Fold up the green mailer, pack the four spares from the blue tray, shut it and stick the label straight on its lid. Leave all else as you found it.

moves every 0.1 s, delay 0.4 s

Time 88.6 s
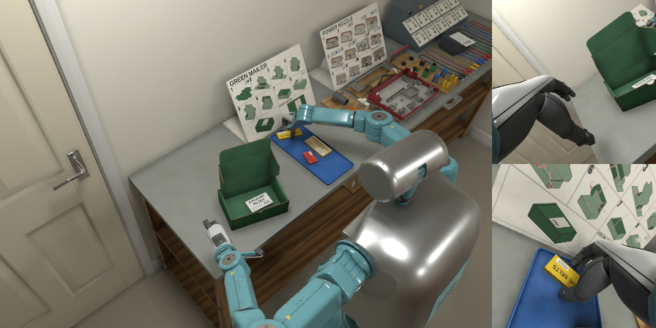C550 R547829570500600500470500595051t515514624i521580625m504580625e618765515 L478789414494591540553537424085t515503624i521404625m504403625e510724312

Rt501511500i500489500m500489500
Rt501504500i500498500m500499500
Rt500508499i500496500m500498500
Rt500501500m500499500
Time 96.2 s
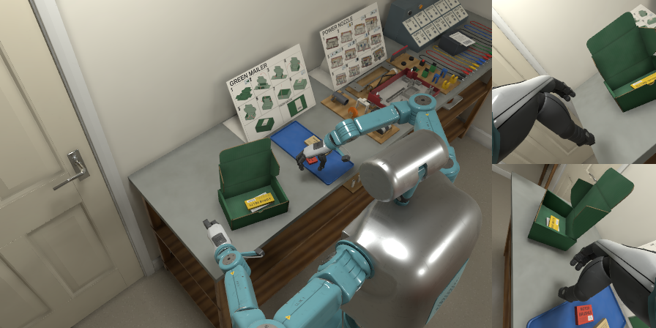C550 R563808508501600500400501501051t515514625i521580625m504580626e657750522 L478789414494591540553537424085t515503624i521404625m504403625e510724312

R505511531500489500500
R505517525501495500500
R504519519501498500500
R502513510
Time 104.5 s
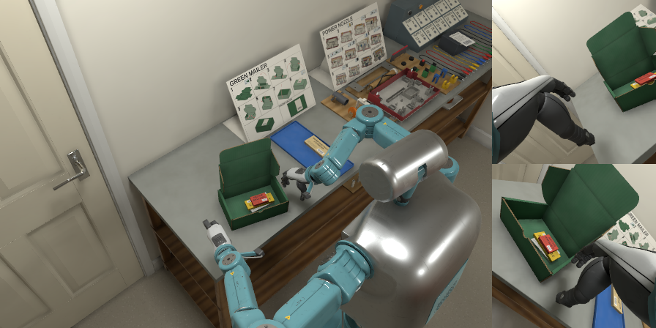C550 R548806478500600500428500570069t515505624i521588625m504588625e615754516 L478789414494591540553537424085t515503624i521404625m504403625e510724312

R524502544499468500500e566488498
R519501542499469500500e548488495
R516501540500470500500e531491495
R513502539500472501500
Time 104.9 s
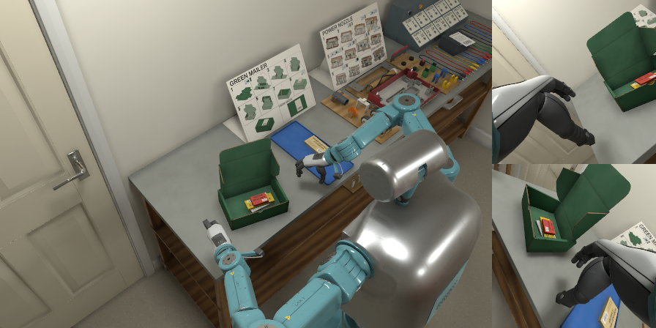C550 R563807495501600500406501533069t515505624i521588625m504588625e649750523 L478789414494591540553537424085t515503624i521404625m504403625e510725312

R512502538500473501500
R513503540500472500500
R512504543500471500500
R511505543500472500500
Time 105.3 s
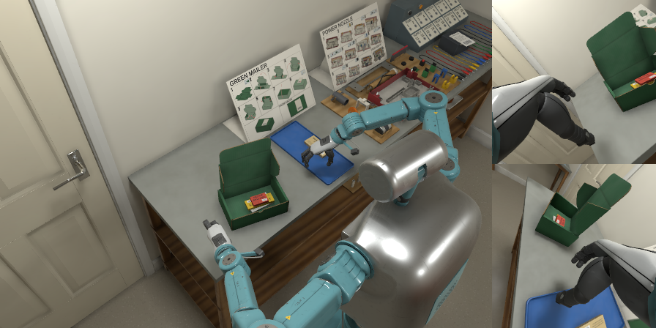C550 R570807512501600500400501491069t515505624i521588625m504588625e664746521 L478789414494591540553537424085t515503624i521404625m504403625e510724312

R510505542500475500500
R510506539501480500500
R508507534501487500500
R507512529501493500500
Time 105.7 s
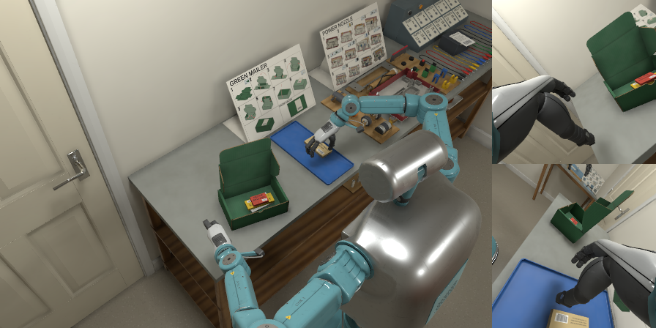C550 R575809530500600499412500453069t515505624i521588625m504588625e661750522 L478789414494591540553537424085t515503624i521404625m504403625e510724312

R505519524e482506500
R503518516
R502509507
R501503502
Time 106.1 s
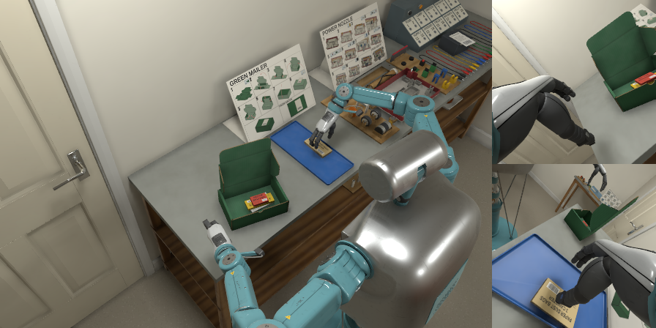C550 R579812544500600499424499435069t515505624i521588625m504588625e652754523 L478789414494591540553537424085t515503624i521404625m504403625e510724312

hold
hold
R494512503500502500500
R489522505500504500500
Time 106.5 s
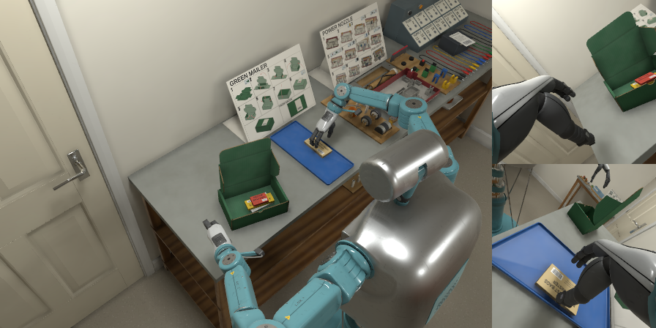C550 R579817548500600500424500435069t515505624i521588625m504588625e648755523 L478789414494591540553537424085t515503624i521404625m504403625e510724312

R491524504500504500500
R496518502
R499512500
R498507499
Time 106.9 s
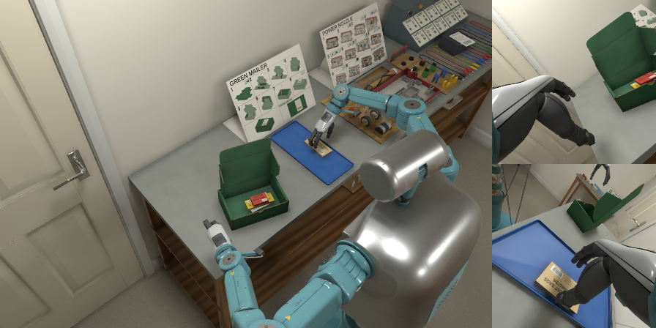C550 R577821549500600500422500437069t515505624i521588625m504588625e645758522 L478789414494591540553537424085t515503624i521404625m504403625e510724312

R497503498
R496502497
R496503497t500501500
R496504497
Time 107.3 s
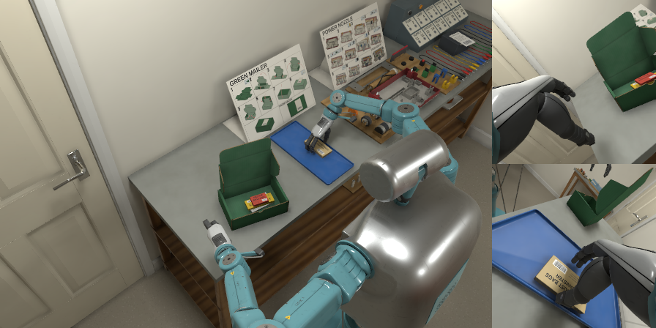C550 R576827550500600500421500439069t515504624i521588625m504588625e643761522 L478789414494591540553537424085t515503624i521404625m504403625e510724312

R497504498
R498504498
R499503499
hold
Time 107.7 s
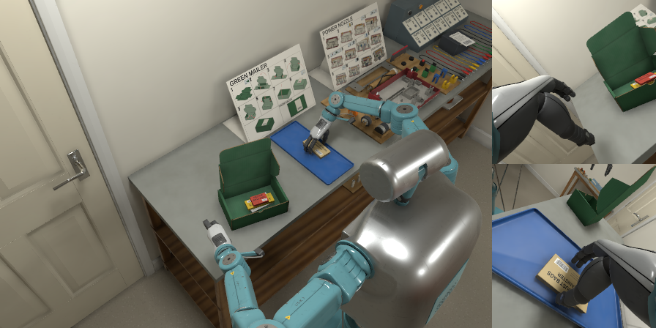C550 R574828549500600500421500439069t515504624i521588625m504588625e642761522 L478789414494591540553537424085t515503624i521404625m504403625e510724312

R502500502
R503500503t500504500i500496500m500497500
Rt500510500i500494500m500492500
R501500501t500506500i500494500m500490500
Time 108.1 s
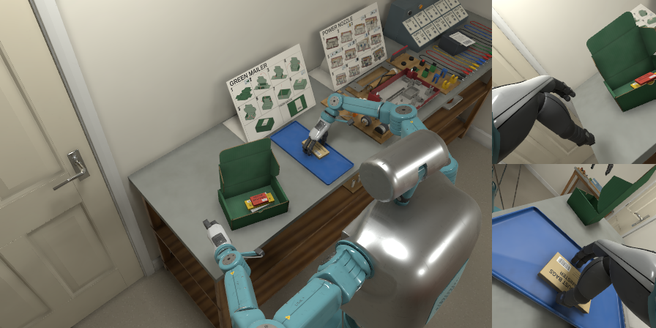C550 R574829548500600500421500439069t515504624i521588625m504588625e642762521 L478789414494591540553537424085t515503624i521404625m504403625e510724312

Rt500505500i500494500m500495500
Rt500499500i500495500m500500501
Rt501506500i500497500m500499500
Rt501513499i499494500m500497499
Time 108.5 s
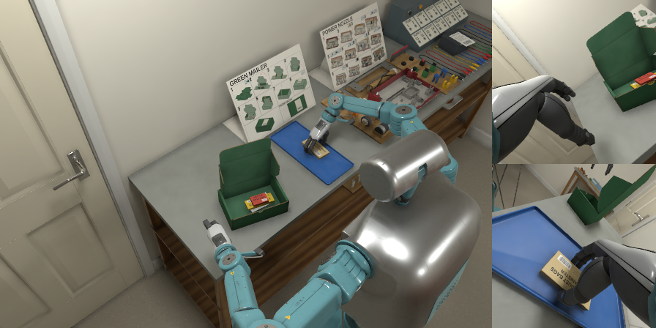C550 R575829549500600500421500439057t515511624i521583625m504582625e642762521 L478789414494591540553537424085t515503624i521404625m504403625e510724312

Rt501518498i499492499m500495498
Ri499491499m500496499
Rt501516498i500489499m500493499
hold
Ri500489499
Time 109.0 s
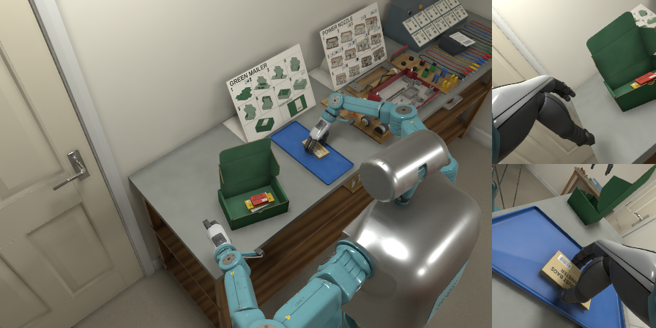C550 R575829549500600500421500439054t515512624i521581625m504581625e642762521 L478789414494591540553537424085t515503624i521404625m504403625e510724312

Rt501516498
hold
R500494500
R500483500
R500476498500501500500
R499478493500503500500e513485503
R498481485500508499500
R496483474500515499500
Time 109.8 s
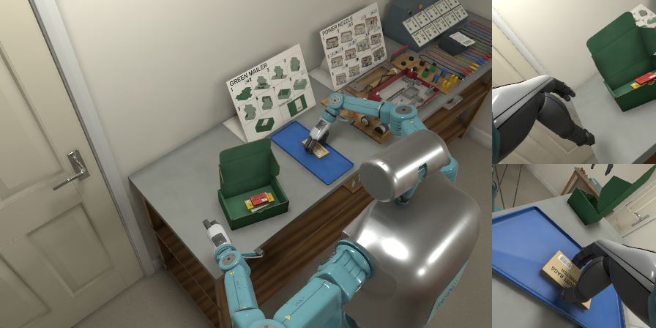C550 R575828549500600500421500439052t515513624i521581625m504580625e643761522 L478789414494591540553537424085t515503624i521404625m504403625e510724312

R495484463500521500500
R493485455500525501500
R491486452499527501500
R490488453499526501500
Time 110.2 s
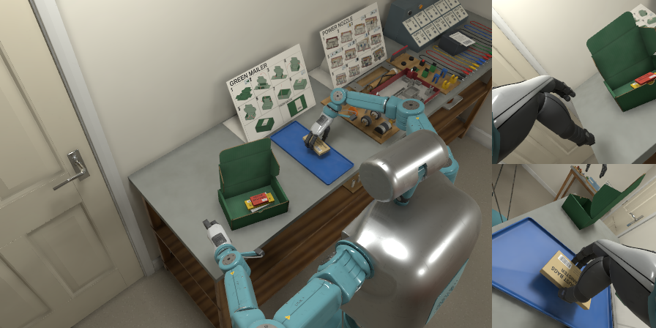C550 R574819545501600501416501446052t515513624i521581625m504580625e652754523 L478789414494591540553537424085t515503624i521404625m504403625e510724312

R490491456499524500500
R490492457499524500500
R488493458499525500500
R487493458499526501500
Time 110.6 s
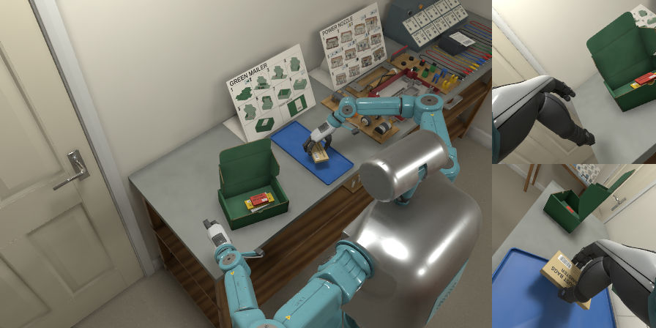C550 R571813527501600501402501479052t515513624i521581625m504580625e663748521 L478789414494591540553537424085t515503624i521404625m504403625e510724312

R484493456499527501500t500517498m500494499
R479492451500531501500e441502503 L500500501
R473493448500533500500 L499499502501500501500
R469493451500532501500 L498499504502501503500
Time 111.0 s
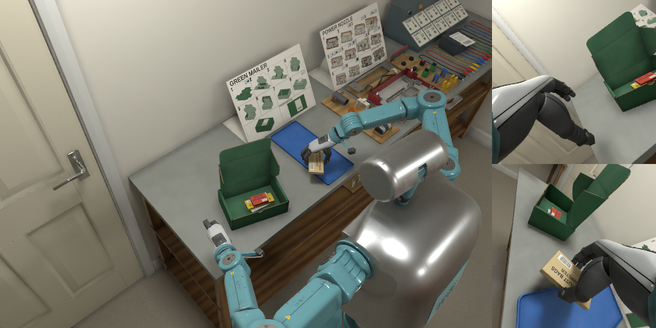C550 R567810509501600500401501514052t515513624i521581625m504580625e658746522 L478789414494591540553537424085t515503624i521404625m504403625e510724312

R465495456500529500500 L497498507504501505500
R458497461500527500500e416504466 L497497510505501506500
R450498466500525500500e424503458 L496497512506501507500
R445499475500522500500e437504455 L496497514507501508500
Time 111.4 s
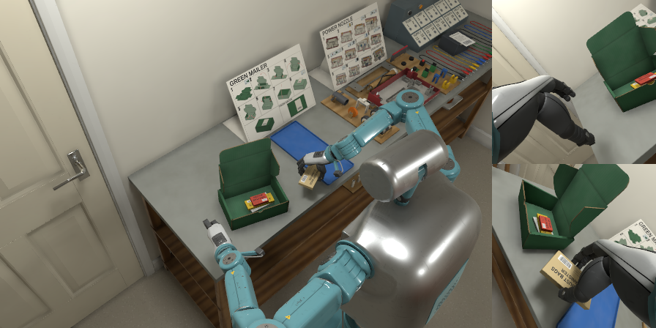C550 R557807488500600500416500555052t514513624i521580625m504580625e629748521 L477788415493591541552538424085t515503624i521404625m504403625e509726312

R443500489500519500500e451504458 L496496515508501509500
R442501507500516501500e464506464 L496495516508502510500
R446506519500512501500e474509470 L495495517508502510500
R460517518500506501500 L494495518508502510500
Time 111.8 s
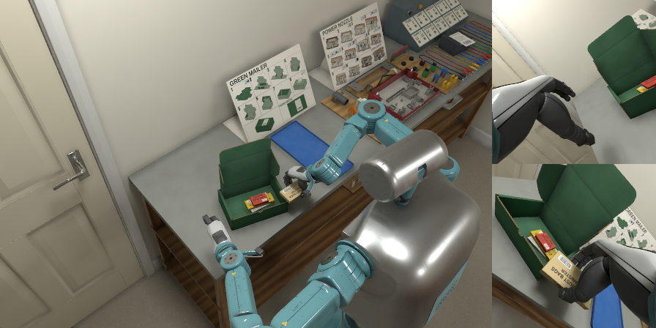C550 R538805473500600500443500582052t514513624i521580625m504580625e598750505 L476787419485587548547549426085t515503624i521404625m504403625e507735311

R476526512 L495496518508501510500
R488527507501500501500e497522491 L495496517508501510500
R495524504e500523494 L495496516508502510500
R498519502 L496496515507502509500
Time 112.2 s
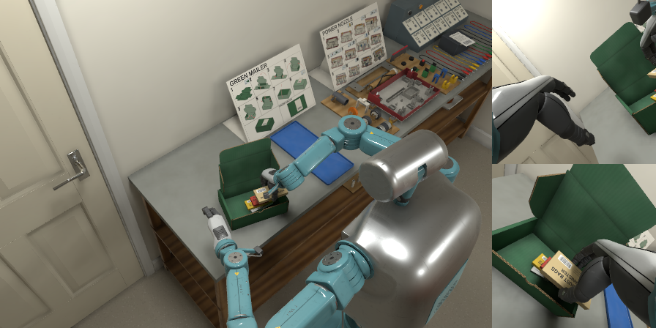C550 R516807475501600499462501593052t514513624i521580625m504580625e585754491 L473785426475578557537563432085t515503624i521404625m504403625e504744314

R499512502 L497496514507501508500
L497498512506501507500
R500501501 L497499509504501506500
L497499506503500504500
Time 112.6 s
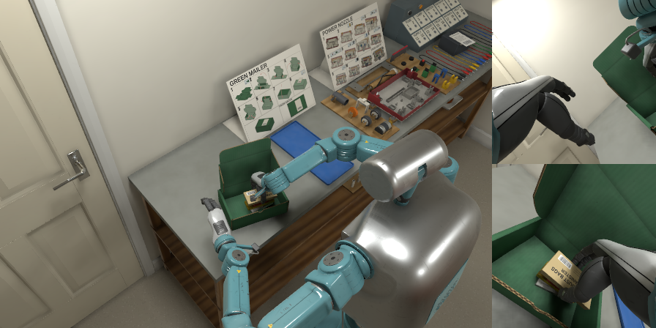C550 R511818477501600500463501593052t514513624i521580625m504580625e584761488 L471783434466566566526575439085t515503624i521404625m504403625e500750318

Rt501510500i500494500m500497500 L499499504502500502500
Rt500502500i500499500m500499500
Rt500499500i500501500m500501500 L500499500
R500500500t500499500i500501500m500501500
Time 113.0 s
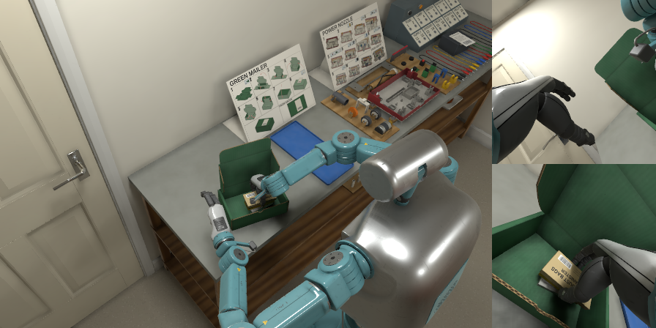C550 R511820478500600500463500593052t514513624i521580625m504580625e585762488 L469782439461558572518581444085t515503624i521404625m504403625e497754321

Rt500498500i500502500m500502500
Rt500498500i500503500m500503500
Rt500496500i500505500m500504500
Ri500503500
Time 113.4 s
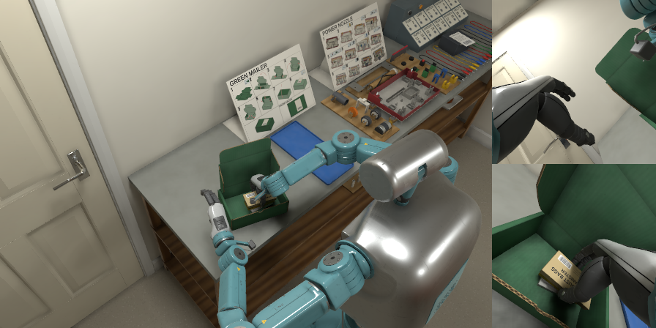C550 R511820478500600500463500593055t514511624i521582625m504581625e585762488 L469781439460557572517582445085t515503624i521404625m504403625e497754322

Rt501498500
hold
hold
hold
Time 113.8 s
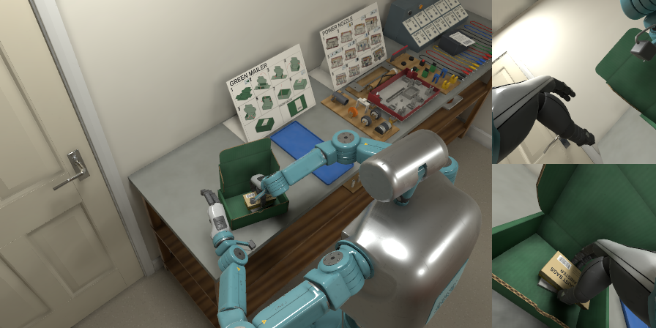C550 R511820478500600500463500593062t514508624i521586625m504585625e585762488 L469781439460557572517582445085t515503624i521404625m504403625e497754322

R500493500t500497500i500503500m500503500
R502484499500499501500
R512475493501492506500 L503499501500502499500
R524472486502483511500t500499500 L510498504500505497500
R533479488502477515500 L526494511501511493500
R537491493502473518500t500502500i500498500m500498500e550499546 L542490517503517488500
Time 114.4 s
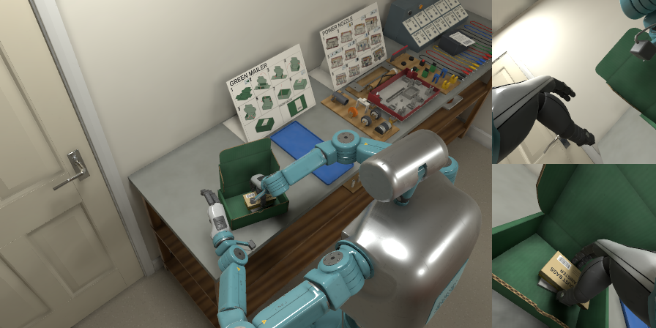C550 R511818478500600500463500593066t515506624i521588625m504587625e585761489 L469781439460557572517582445085t515503624i521404625m504403625e497754322

R540500499502470520500t500507500i500496500e563504546 L549488520504518488500
R542504503502468521500t500502500i500498500e575508542 L550489522505515491500
R541506504502470519500t500508500i500495500m500497500 L545490528508508496500
R537506504501473517500t500501500i500498500 L540491536510501500500
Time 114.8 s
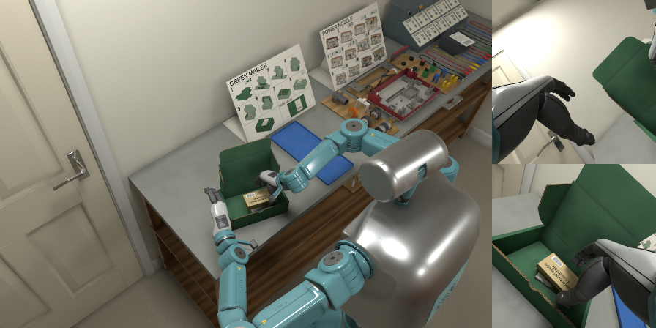C550 R520808473482598501441489580069t515504624i521589625m504589625e600759506 L477780442473558577517581444085t515503624i521404625m504403625e497754322

R526507504501481512500t500505500i500496500 L533493545512496503500e485536553
R515509503501488507500t500498500i499500500 L525494551512494504500
R506515501i500501500 L513495552509495504500
R502519501i500501500 L502497551506496503500
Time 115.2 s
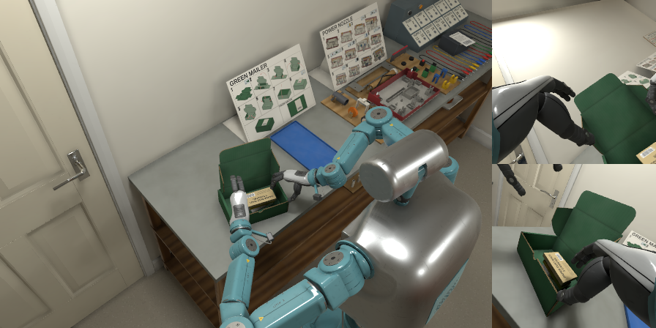C550 R536809474456589491420466549060t515510625i521585625m504586625e631763520 L497775453492552585516585449085t515503624i521404625m504403625e493762332

R501517500 L491498551e500513550
R500512500 L484499549t500498500i500502500m500502500e501505544
L486501533t500493501i500505501m500503500e501502528
R500509501m499497501 L491504516t500498500i500502500e502503512
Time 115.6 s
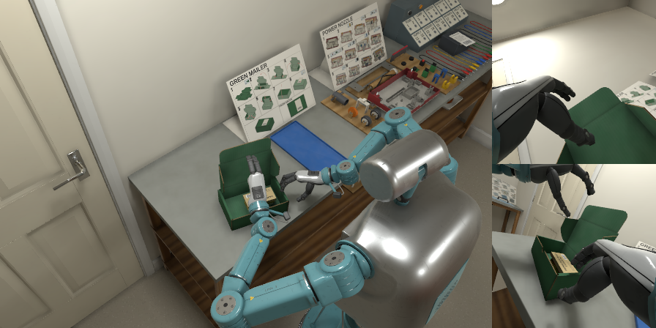C550 R541814475450585485417458536059t515510625i521584625m504585625e640767520 L506772475484539591514592463085t515503624i521404625m504403625e490776357

Rm499496501 L494507505t500496500i500503500e502504503
L497508502501500500500t501483500i499511500m500506500e502506501
Rm499495502 L498509502505500502500t500499500i500501500m500501500e506513501
R499508500498500497500m499494502 L497507502510499504500t500486500i500509500m500507500e510519502
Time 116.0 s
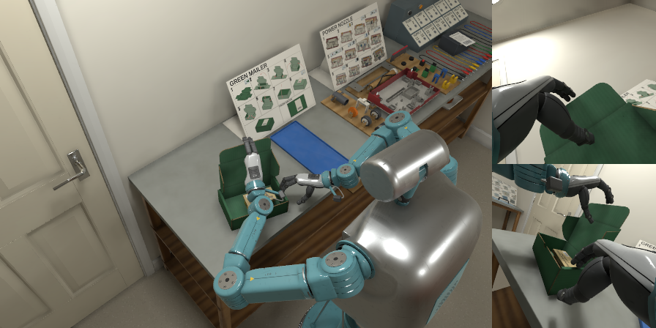C550 R541816475448584485418456535061t515509625i521584625m505587624e641769519 L502772491483537591514593465079t515500625i521406626m504405625e490778370

L497508501516499506500t499508499i500496499m500499500e513522505
Rm498494502 L498510500521500508500t500507499e513522509
Rm498493501 L502514494519501508500t499509499i500497500
L506517486514501506500t499508499m500499500
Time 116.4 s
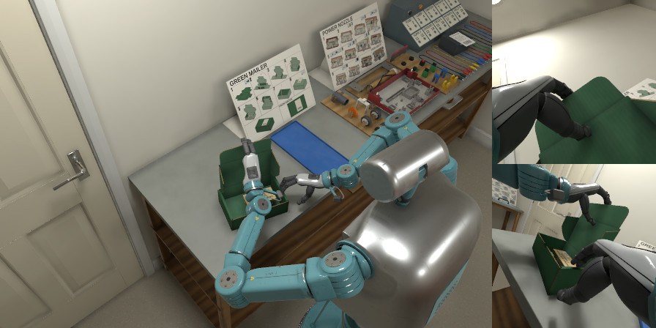C550 R541816475448584486418455535061t515509625i521584625m505587625e641769519 L501774493482532593512595470067t516491625i521410626m504409625e493783371

Rm499493501 L510524476504500502500t499510499i500501501m500497500
Rm499493501 L511532469494500497500t499509499i500504501
Rm499492501 L510535468483500493500t500503500i500511503
L507536472476500491500m500505501
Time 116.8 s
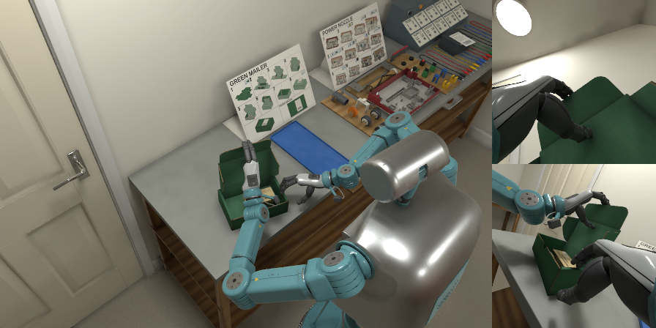C550 R541815475448584486418455535061t515509625i521584625m504586625e641769520 L501776491480505598502600495076t515496624i521402624m504407625e497790372

L503531482476500491500i499519505m500506501
R500510501m500491500 L501525491478501492500i499513503m500505501e494486484
R500510501 L499522499482501493500m500505501e493487495
Rm500491500 L497519504486500494500m500505501
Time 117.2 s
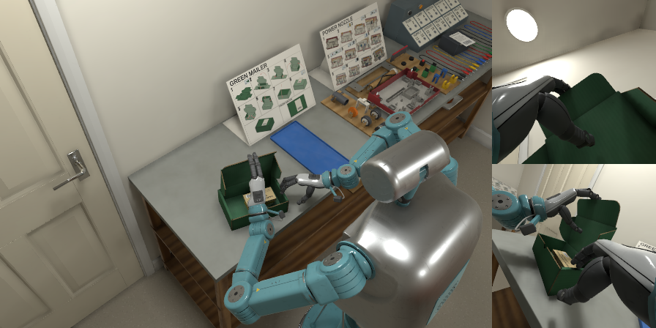C550 R541815475448584486418455535061t515509625i521584625m504586626e641769520 L506786478480517596507598484092t515504624i522395623m504400625e497790357

L497514504491500496500
Rm499491500 Li499502500m500506500
Li499500499m500506500
Li499498499
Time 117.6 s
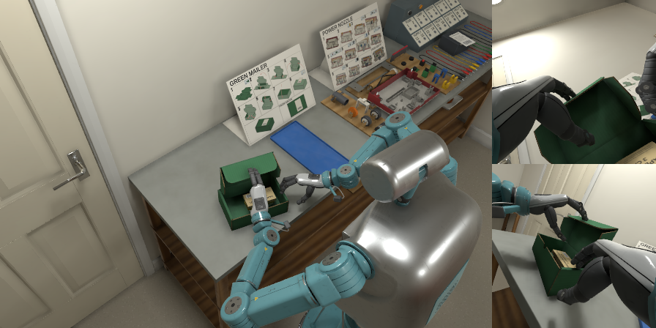C550 R541815475448584486418455535061t515509625i521584625m504586625e641769520 L507795474484544588516589458084t515503624i521408627m504402625e495786354

Rm499490500 Li500495499m500505500
L498494501496500498500i501494499
L497475501490500496500i501495499m499505500
L497458500485500494500
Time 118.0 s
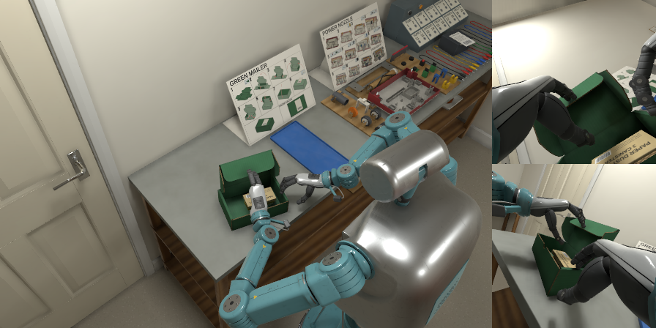C550 R541815475448584486418455535061t515509625i521584625m504585625e641769520 L507798475485549586518587454082t515503624i520411626m504403625e495785354

L498450500483500493500e477442508
L499450501482500493500e480438510
L498456503480500492500m500498500e487440515
Rm499490500 L497462507478500491500m500496500e492442520
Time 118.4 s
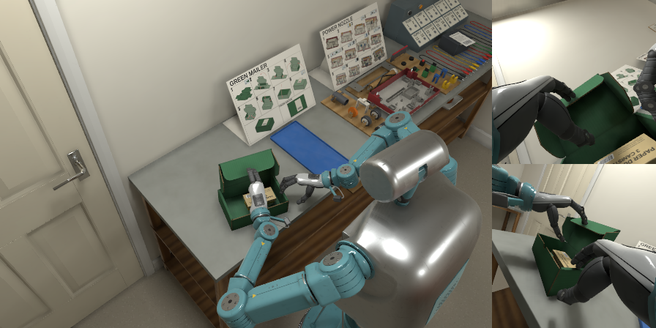C550 R541815475448584486418455535060t515509625i521584625m504585625e641769520 L506791475486556582521582447083t515503624i521405625m504407625e490776355

L495467511476500490500
L494471515474500489500
L491477522473500489500
L488486532472500488500
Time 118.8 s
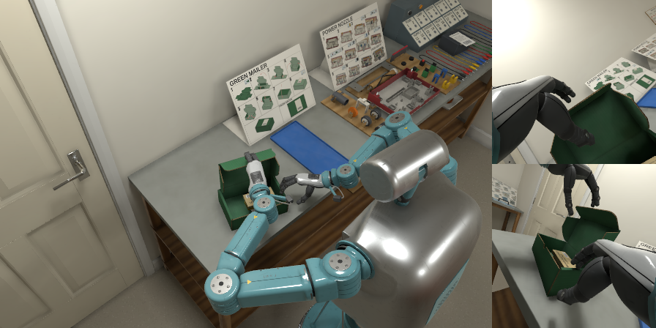C550 R541815475448584486418455535060t515509625i521584625m504585625e641769519 L506772475493577564529563428083t515503624i521404625m504407625e484751362

Rm498489500 L486495538473500489500
L487502537476501490500
L488511531480501492500t500498500i500502500
L491529522484500493500t500490501i500507501m501503500
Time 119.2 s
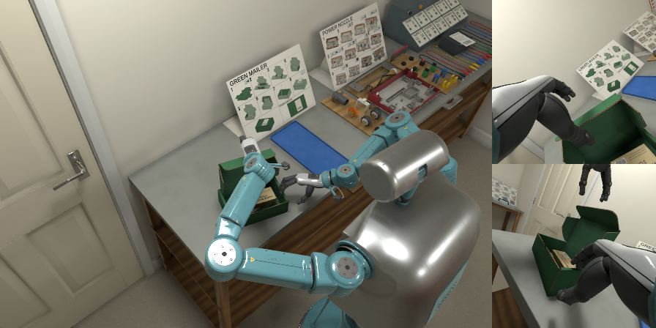C550 R541815475448584486418455535060t515509625i521584625m504585625e641769520 L503762481506595531536527411084t515503624i521404625m504404625e486732379

L495540511488499495500t500495500i500504500
L499538496491499497500t500496500i500504500m500505500
Rm499489500 L504529485494499498500t500494500i500504500m500503500e493508492
R502509501 L506522480496499499500t501479499i500514500m500507499e489505482
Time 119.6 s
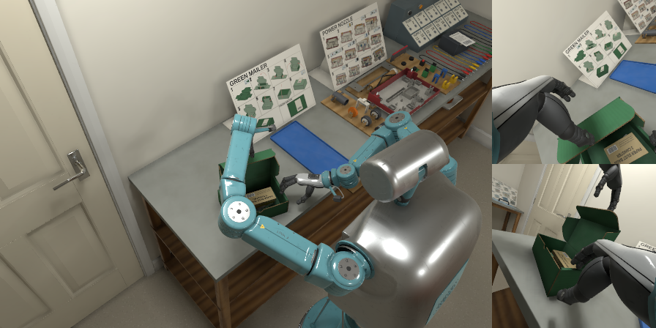C550 R541815475448584486418455535060t515509625i521584625m504585625e641769520 L499764494520598498536491407083t515502624i521405625m504404625e496731403

R506505503m500489499 L507519480t501473498i500517499m500509499e489503482
R516493507 L507516482500500500500t502463493i499524497m500514499
R523481511498501498500m500495499e525478506 L507512485502501501500t499506500i500497500m500505501
R521474512500501503500t501510500i500493500m500501500e529481505 L507510487503501502500t499517501i500491501
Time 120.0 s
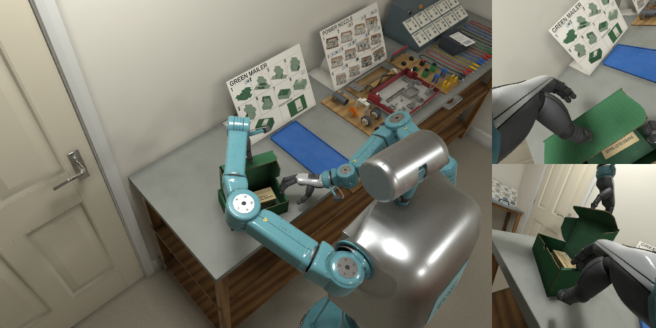C550 R541815475447584486418455535060t515509625i521584625m504585626e641769520 L500778490524596486536478409070t515495624i521411625m504409625e494735402

R516477514501502508500t501500500i500499500e531493500 L506510488505500503500t499522502i501490501m500500501
R511480519502504514500t500504500i500496500e534506495 L505510488506500504500t499514501
R508482524503506519500t500509499i500494500m501495500e533514491 L506510487507500504500t500502500i500504500m500501500
R505484529504507522500t499500500i500499500m501500500e530516490 L506511486508500505500t500488500
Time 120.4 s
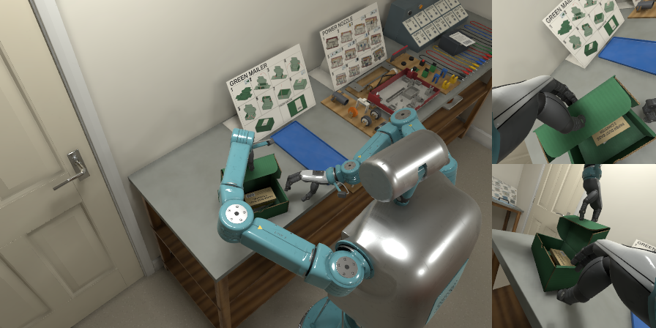C550 R548810478448584485418456536056t515509625i521584625m504577625e650763521 L503784483523596487536479409037t516474623i521426625m504420625e490737394

R504485531504507521500t500504500i500496500m500496500 L506515484511500506500t501485499
R503486532505507516500t500504500i500496500 L507521481519500509500
R503486535505508510500t500502500i500497500 L508526478525500511500t500493499i500504499m500503499
R503484544503511505500t500504500i500495500m500496500 L509528478525500511500t500496500
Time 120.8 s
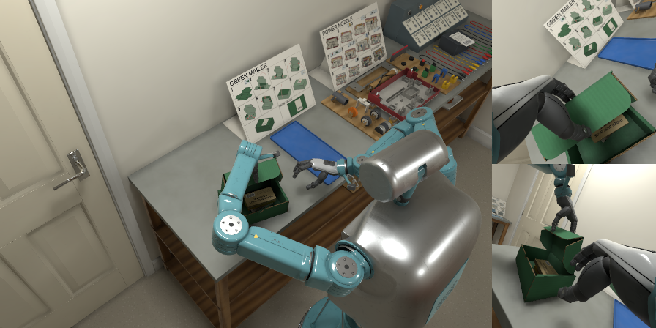C550 R552801487431572492432438539045t515517624i521578626m504576625e664767519 L505787479517598496537490408058t515492624i521420625m504419625e487738385

R504484552502514502500t500506499i500495499m500498500 L508528481521500509500t500497500i500504500
R504485554501516500500t501519495i500487497m500494498 L507527485516500507500m500502500
R503487548500515499500t500503500i500496500m500496500e500488503 L505525487510499505500
R502491531500510499500t500500501i500500501m500499500 L504519490503499502500
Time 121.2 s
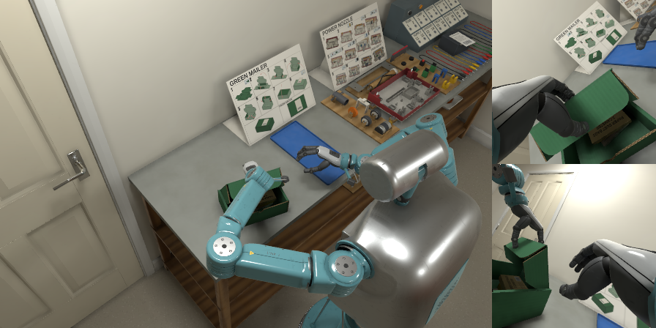C550 R553794501418556504450424541040t515520624i521574626m504574625e670767516 L507795471503597525536522409048t516483624i521421625m504419625e484749369

R501496515500505499500t500506499i500496499m500497500 L503513492497500500500
Rt500498501i500500501m500499501 L503508494492500498500
R500500501500501500500t500508498i500494498m500497499 L503506494488499497500t500498500i500502500
Rt499494502i500503501m500500501 L502505495484499496500t500501500i500500499m500501500
